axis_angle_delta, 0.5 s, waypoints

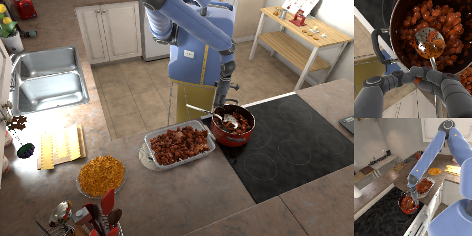R 415 189 142, 0 0 -100, 99 -13 0, 0, tips 0 -8 158, 15 2 160, -15 23 160. Base. Camera 1519 129 1093, -69 -12 -71, -21 98 4

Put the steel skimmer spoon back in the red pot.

position: 2.6 6.5 -0.2; rotation: 0.83 -0.56 0.03 0.3; gripper: 0.0; thumb: 0.0 0.1 -0.1; index: 0.0 -0.2 -0.1; middle: 0.0 -0.3 -0.1
base: 0.0 0.0 0.0
